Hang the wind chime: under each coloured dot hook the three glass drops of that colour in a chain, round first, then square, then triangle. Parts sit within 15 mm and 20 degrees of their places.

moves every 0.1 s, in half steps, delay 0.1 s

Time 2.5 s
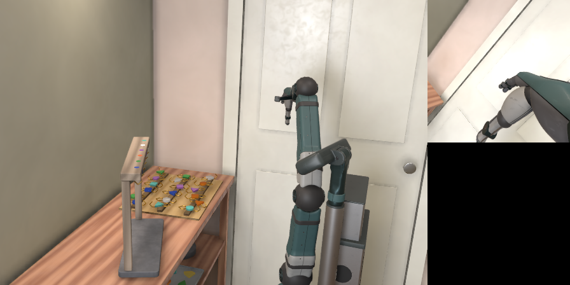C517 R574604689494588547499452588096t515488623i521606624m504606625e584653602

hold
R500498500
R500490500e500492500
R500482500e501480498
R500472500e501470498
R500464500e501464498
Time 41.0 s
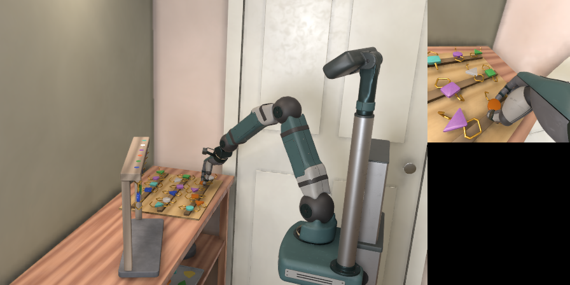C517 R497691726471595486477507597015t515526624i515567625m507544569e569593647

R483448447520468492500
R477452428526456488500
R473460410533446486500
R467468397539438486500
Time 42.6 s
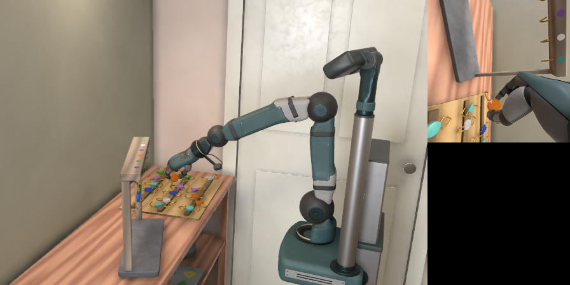C517 R471657648474580554410500457015t515526624i515567625m507544569e591583616

R492452368539430480500i501496499
R500454368539430480500
R509456374536430481500
R514456378536432483500
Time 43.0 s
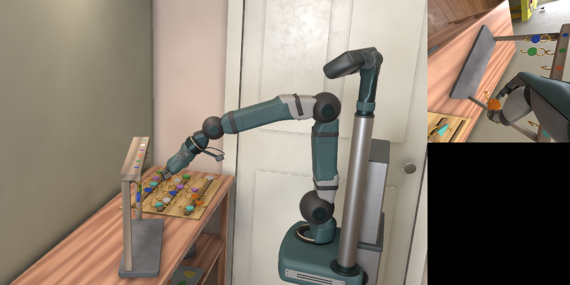C517 R469647622455568558442528423015t515526624i515567625m507544569e593583615

R512460390531438484500
R504466404528444487500
R494474421523454489500
R489480437517466493500
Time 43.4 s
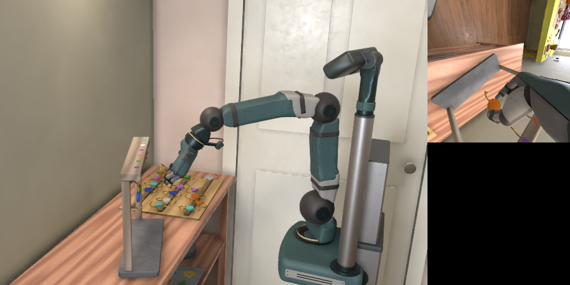C517 R470638601438561550483552416015t515526624i515567625m507544569e591583614

R483486458510478495500
R483492477505490498500
R489498490
hold
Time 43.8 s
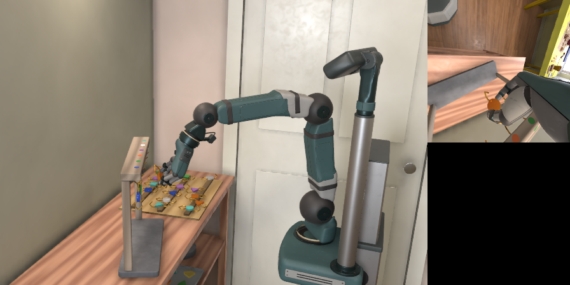C517 R467635591432559543500559419015t515526624i515567625m507544569e585583612

R501500498500500500500
hold
R498500499
R494498500499500502500
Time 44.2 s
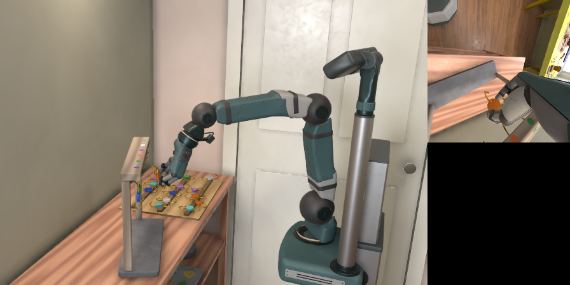C517 R466635591432559543501559419015t515526624i515567625m507544569e585583612

R487498500
R481498500499500504500
R479498499499500504500
R477500498498500506500
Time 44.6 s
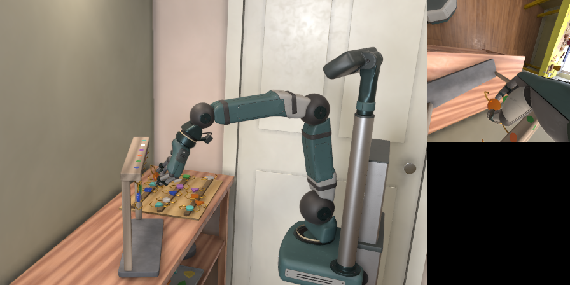C517 R464635590431558543500559419015t515526624i515567625m507544569e583583612

R477500498497500508500
R478504501499500510500
R480506502498500512500
R483512500498498516500
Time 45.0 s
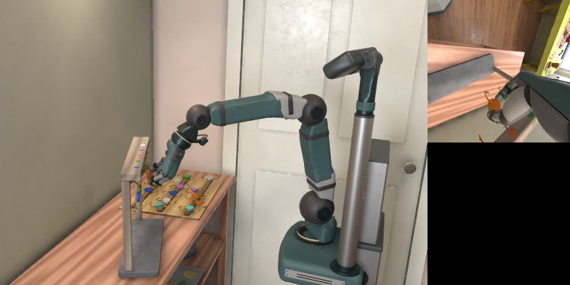C517 R459635590428555543496558419015t515526624i515567625m507544569e581584611

R485516499498498523500
R489516500498496525500
R494516500498498525500
R494514498497498520500
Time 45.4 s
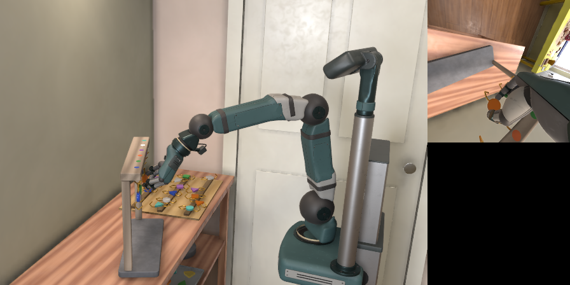C517 R455638590420544540489556418015t515526624i515567625m507544569e584583612

R496510499499498515500
hold
hold
hold
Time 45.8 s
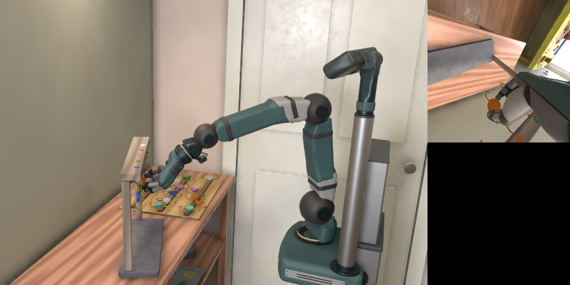C517 R454639590416537539485554417015t515526624i515567625m507544569e585583612

Rt500503500i500497500
Rt500501500i500499500
Rt500499500i500501500
Rt500497500i500503500
Rt500496500i500503500
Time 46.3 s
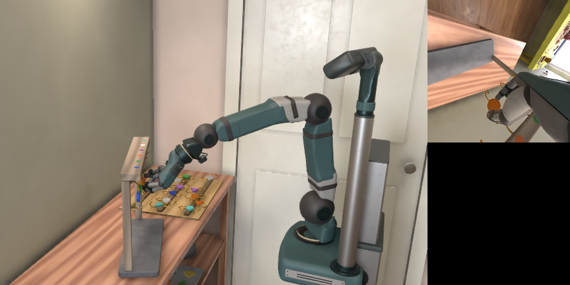C517 R454639590416537539485554417017t515525624i515568625m507544568e585583612

Rt500497500
Ri500502500m500500502
Rm500500504
R503502499m500500504
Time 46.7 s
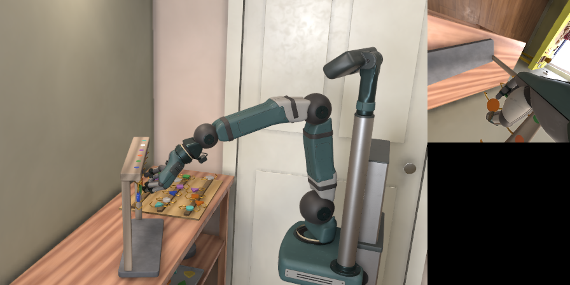C517 R454639590416537539485554417021t515522624i515571625m507544569e585583612

R513504500497500501500i500501500m500500503
R525506502495504502500t500499500i500501500m500500502
R536510519486512504500i500501500
R540516537475524506500
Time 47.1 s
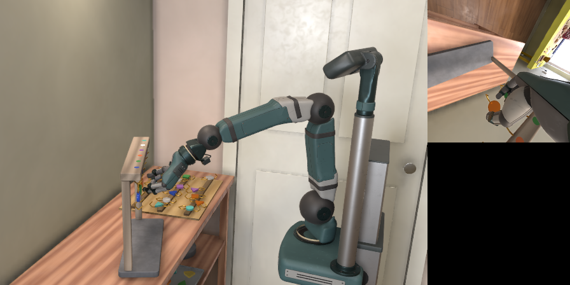C517 R458640590416537540483551416022t515521624i515573626m507544573e587583613

R536520561463536508500t500499500
R528522582456544510500
R520526600450552514500
R514526611445556517500
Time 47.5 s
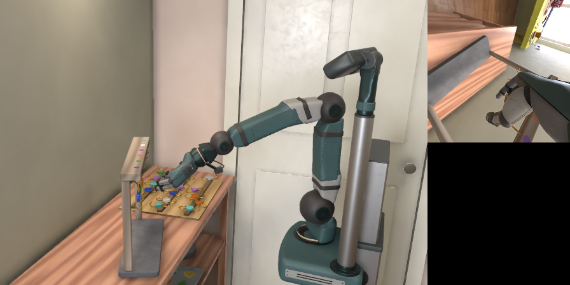C517 R465645604425544550457526413023t515521624i515573626m507544574e596583615

R507528619443558518500
R501528623441558517500
R493532627441558517500
R487532631441556517500
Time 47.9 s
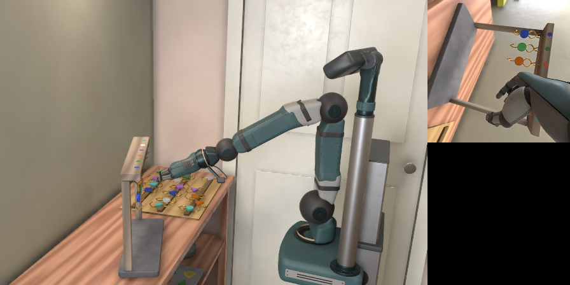C517 R466651627441559555425486435023t515520624i515573626m507544574e598583615

R482536636440556519500
R476538640438556518500
R471540642438554520500
R468540646438552520500
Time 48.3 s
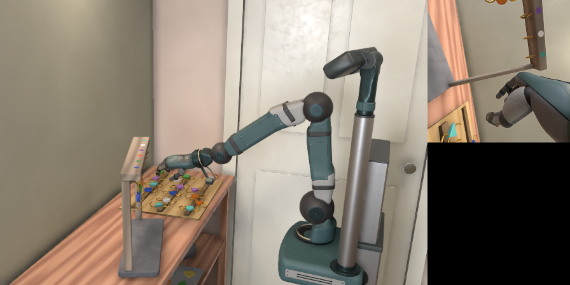C517 R463659653453575546412456481023t515520624i515573626m507544574e587583617

R466542645438552520500
R465540647437550522500
R467540647438550525500
R469538646438550525500
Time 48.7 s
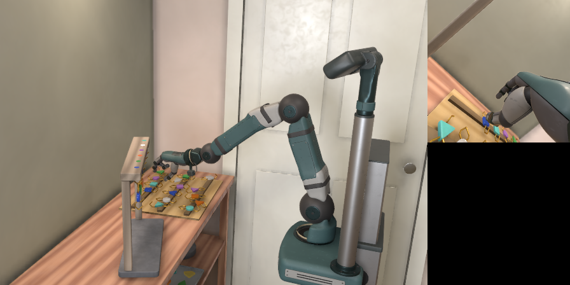C517 R455667681454585526423447535023t515520624i515573626m507544574e570587626

R473536643436550524500
R475532642436550524500
R478530639439550523500
R480528635441548522500
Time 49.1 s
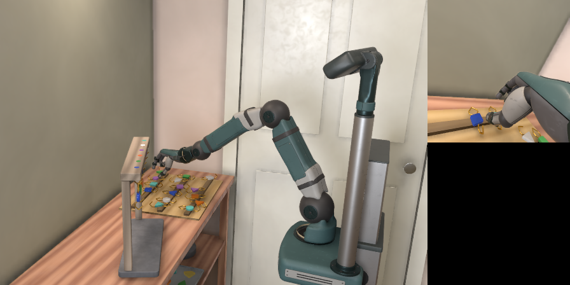C517 R449674708445583505451463579023t515520624i515573626m507544574e557595640

R483528621446546521500
R485530607451542519500
R489534585463534514500
R491536567473526512500
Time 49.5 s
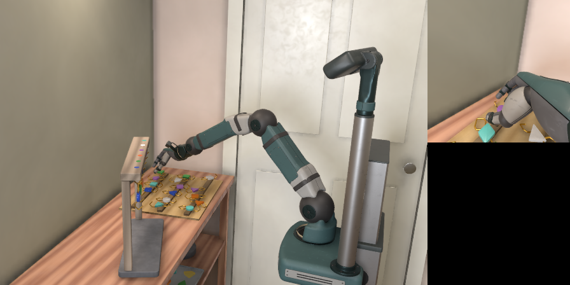C517 R445680730434575494482492598023t515520624i515573626m507544574e549606653

R496532541483516507500
R501524522492508504500
R501514509
hold
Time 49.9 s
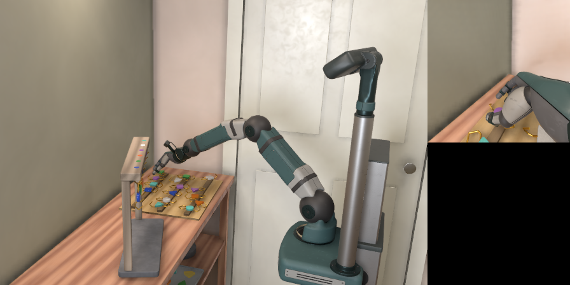C517 R444686737430571493492502600023t515520624i515573626m507544574e545614659

R499502502500500500500
hold
hold
R500508500
R502518501
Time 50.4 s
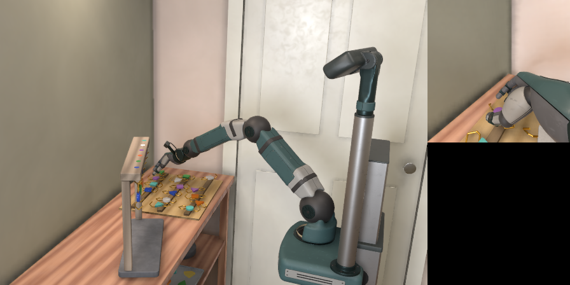C517 R444686738430571493493502600023t515520624i515573626m507544574e545614659

R502526501
R500526500
R500524500
R500520500
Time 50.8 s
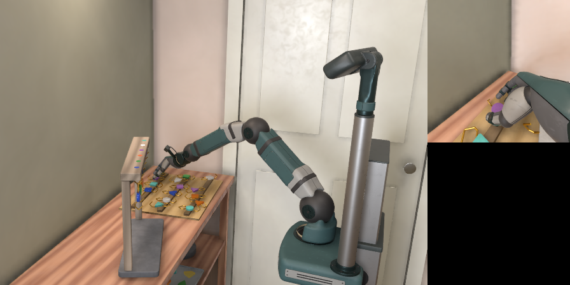C517 R444691738430571493493502600023t515520624i515573626m507544574e544616660

R500514500
R500508500
hold
hold
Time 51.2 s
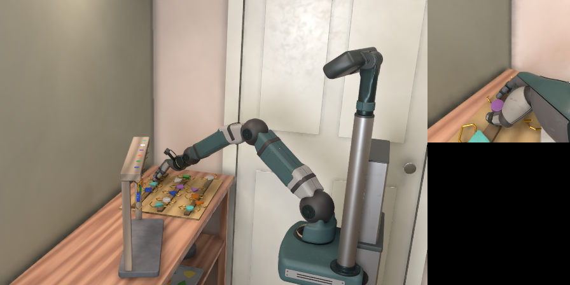C517 R444694738430571493493502600023t515520624i515573626m507544574e543617661

Rt500512500i500488500
Rt500504499i500496499
Rt500505499i500495499m500500498
Rt500505499i500495499m500500497
hold
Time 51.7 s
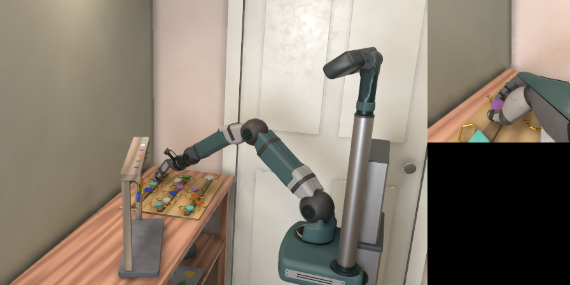C517 R444694738430571493493502600015t515526624i515568625m507544573e543617661

Rm500500497
Ri501496499
Rm500500498
hold
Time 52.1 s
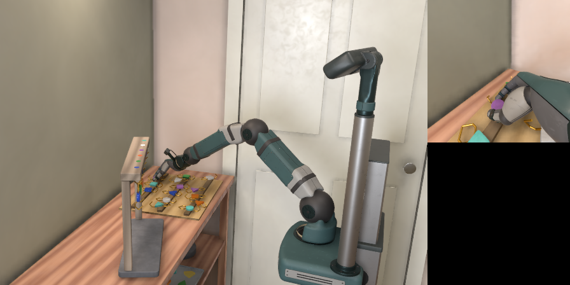C517 R444694738430571493493502600013t515527624i515566625m507544570e543617661

R500494500
R501484498
R501470492503496497500
R503456480510490491500
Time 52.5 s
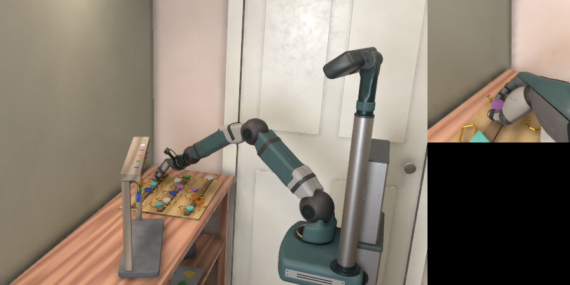C517 R444692738430571493492502600013t515527624i515566625m507544569e544616660

R505450462516480484500
R508450441523470478500
R510456423531462473500
R512466411537454467500
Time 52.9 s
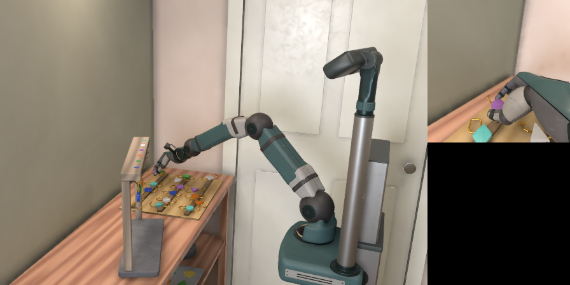C517 R446682729440580493476491597013t515527624i515566625m507544569e549607653

R515472399541448463500
R515474393541446462500
R517472385541444463500
R521472382541442463500
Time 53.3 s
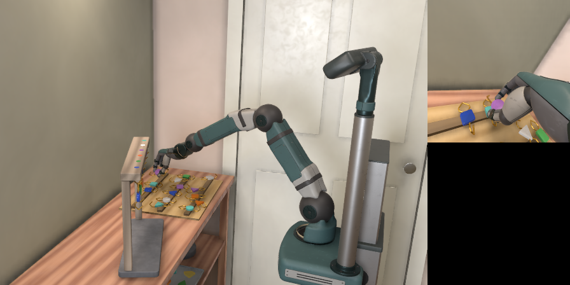C517 R449678712461592499444477580013t515527624i515566625m507544569e553599644

R524468379541440463500
R526462378539438463500
R530456375536438464500
R533454372535436466500
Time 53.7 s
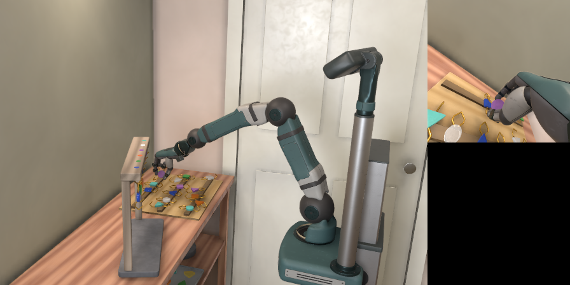C517 R456671689483597516412478541013t515527624i515566625m507544569e562591632

R533452370533436467500
R532450373531434466500
R531450377531434466500
R528452380528432468500
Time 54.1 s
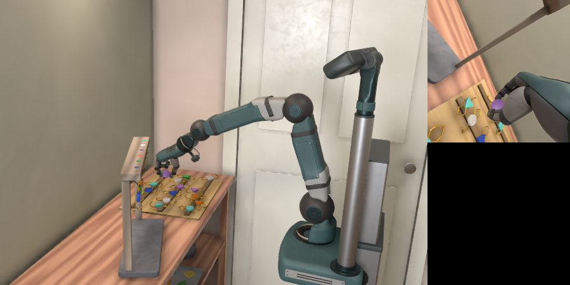C517 R464660661494593537401499488013t515527624i515566625m507544569e577585620

R522454383528432470500
R519456388526432469500
R515458391526430469500
R512458394524430468500
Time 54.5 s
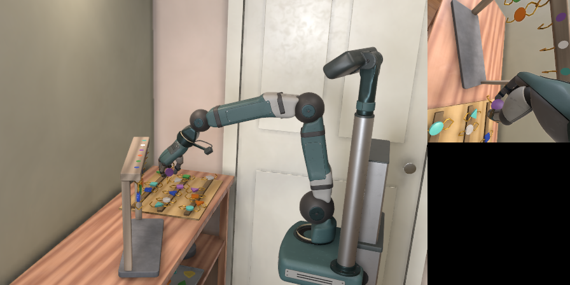C517 R469652642492586551416522450013t515527624i515566625m507544569e581584617

R507458396521430469500
R503460401521432471500
R500462411518436473500
R496468420515442476500
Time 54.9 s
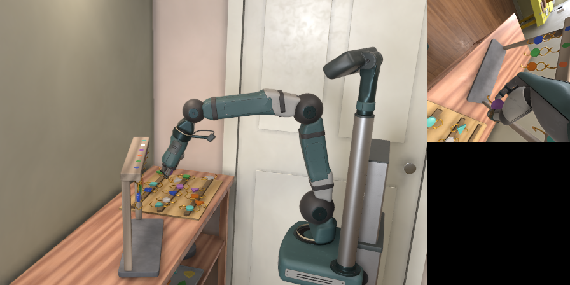C517 R470642621480578559462549421013t515527624i515566625m507544569e576585614

R490472433513452481500
R483478445510460484500
R481484459507472487500
R477492475503484492500
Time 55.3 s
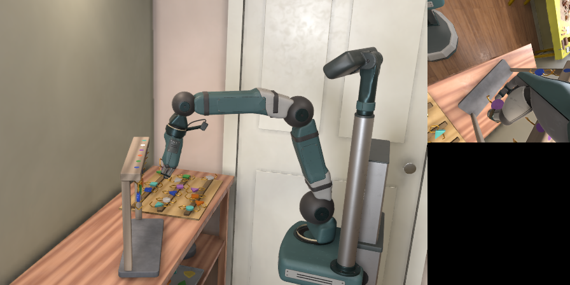C517 R468637609471577557493558419013t515527624i515566625m507544569e570586612

R483496488
R492498497500498500500
R498500499t501504499
hold
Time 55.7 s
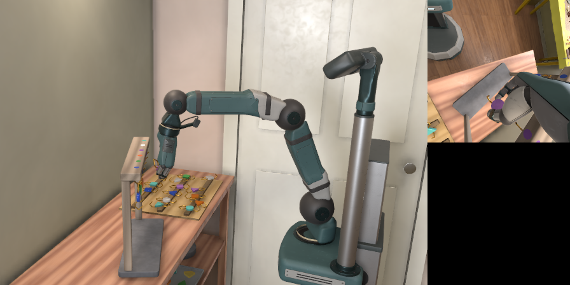C517 R465636606470577556501559420013t515527624i515566625m507544569e565588611

hold
R494500500499502502500
R485498499
R480498497499504504500
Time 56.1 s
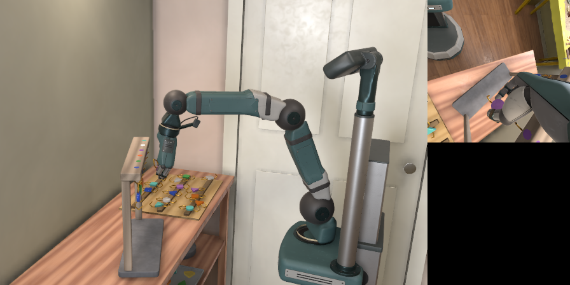C517 R464636605469577556500559420013t516527624i515566625m507544569e564588611

R478500496498504506500
R477502498498504506500
R475502498499500508500
R477504500500496513500
